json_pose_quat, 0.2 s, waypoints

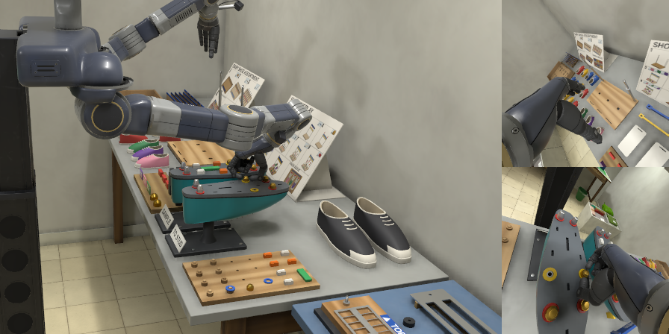R 496 28 153, -5 3 -100, -88 47 5, 10, tips 17 29 106, 17 65 108, 6 43 74, -10 40 66, -21 39 60. L 539 558 429, -1 0 -100, -34 -94 0, 96, tips 15 12 123, 21 -106 124, 4 -106 125, -13 -107 122, -28 -104 102. Base. Camera -42 -1451 753, 33 88 -33, 94 -33 6
{"right": {"position": [0.496, 0.028, 0.153], "rotation": [0.014, 0.516, -0.856, -0.023], "gripper": 0.010, "thumb": [0.017, 0.029, 0.106], "index": [0.017, 0.065, 0.108], "middle": [0.006, 0.043, 0.074], "ring": [-0.010, 0.040, 0.066], "little": [-0.021, 0.039, 0.060]}, "left": {"position": [0.539, 0.558, 0.429], "rotation": [0.002, 0.985, -0.175, -0.002], "gripper": 0.096, "thumb": [0.015, 0.012, 0.123], "index": [0.021, -0.106, 0.124], "middle": [0.004, -0.106, 0.125], "ring": [-0.013, -0.107, 0.122], "little": [-0.028, -0.104, 0.102]}, "base": [0.000, 0.000, 0.000]}

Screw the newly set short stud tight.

{"right": {"position": [0.497, 0.029, 0.153], "rotation": [0.014, 0.515, -0.857, -0.021], "gripper": 0.007, "thumb": [0.017, 0.032, 0.106], "index": [0.018, 0.062, 0.108], "middle": [0.006, 0.044, 0.073]}, "left": {"position": [0.539, 0.559, 0.429], "rotation": [0.002, 0.984, -0.176, -0.002]}}
